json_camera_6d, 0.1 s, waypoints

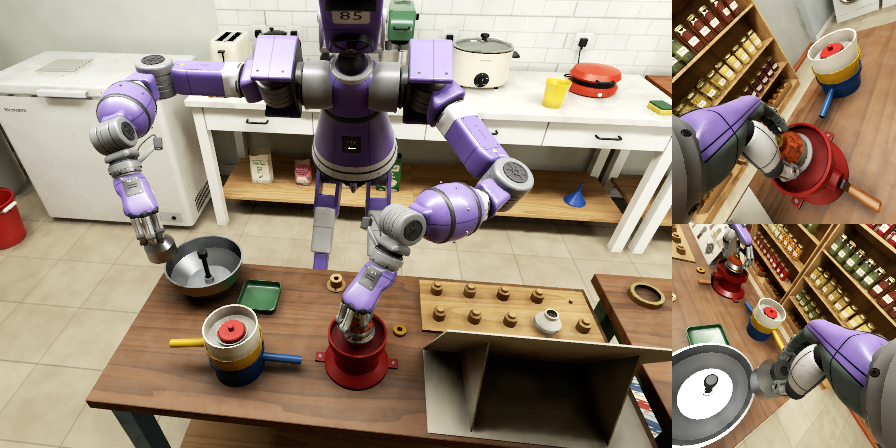R -402 20 939, 0 79 62, 49 54 -68, 31, tips 15 23 124, 21 69 125, 4 69 125, -13 64 122. L 45 197 860, -1 79 61, 65 -46 60, 55, tips 15 -11 125, 24 -81 125, 7 -81 126, -10 -40 64. Base. Camera 827, 0 -79 -62
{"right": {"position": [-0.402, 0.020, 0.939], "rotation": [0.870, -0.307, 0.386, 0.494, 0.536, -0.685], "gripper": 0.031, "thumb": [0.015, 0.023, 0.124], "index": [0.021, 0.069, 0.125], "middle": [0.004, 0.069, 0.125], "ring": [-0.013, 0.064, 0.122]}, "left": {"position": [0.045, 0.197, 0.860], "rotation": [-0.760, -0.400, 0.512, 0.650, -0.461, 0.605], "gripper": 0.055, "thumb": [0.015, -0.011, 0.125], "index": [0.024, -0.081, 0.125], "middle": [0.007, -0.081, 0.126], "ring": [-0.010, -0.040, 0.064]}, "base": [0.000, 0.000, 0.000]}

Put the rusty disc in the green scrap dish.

{"right": {"position": [-0.401, 0.019, 0.938], "rotation": [0.870, -0.307, 0.386, 0.494, 0.536, -0.685], "gripper": 0.016, "thumb": [0.016, 0.038, 0.120], "index": [0.020, 0.061, 0.123], "middle": [0.004, 0.064, 0.124], "ring": [-0.013, 0.065, 0.122]}, "left": {"position": [0.045, 0.196, 0.859], "rotation": [-0.760, -0.399, 0.512, 0.650, -0.461, 0.605], "gripper": 0.040, "thumb": [0.015, -0.014, 0.125], "index": [0.024, -0.079, 0.125], "middle": [0.007, -0.080, 0.126], "ring": [-0.010, -0.041, 0.063]}, "base": [0.000, 0.000, 0.000]}
